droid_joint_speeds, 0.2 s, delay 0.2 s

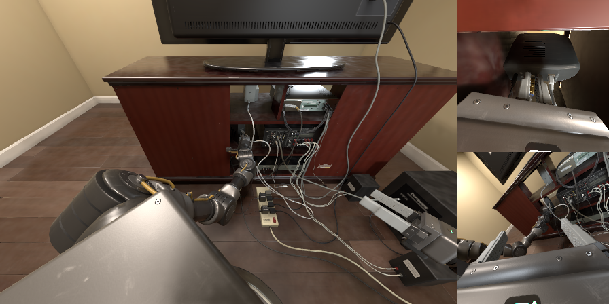R joints 37 26 -16 123 -62 -1 -84, 493 -47 488, 25 97 -7, 86 -25 -43, 110. L joints 31 3 13 64 34 -8 69, 715 542 254, 69 72 -11, 25 -9 96, 11. Torso joints 226. Head 45 41. Camera 110 59 811, 53 53 -66, 70 -71 0

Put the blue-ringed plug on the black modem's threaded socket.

[0.00, 0.00, 0.00, 0.00, 0.00, 0.00, 0.00, 0.00, 0.11, 0.04, -0.16, -0.02, 0.29, -0.36, -0.64, 1.00, 0.000, 0.00, 0.00]
